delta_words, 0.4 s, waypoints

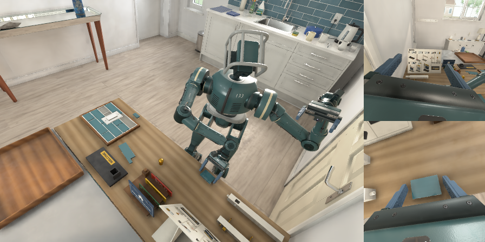R 231 916 520, -47 75 -47, -70 1 71, 89. L 581 481 529, -71 7 -70, -68 18 71, 110. Base. Camera 936, 7 70 71, 100 -9 0

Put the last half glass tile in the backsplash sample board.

R right 0 tipaway 0 close 24 B500500500
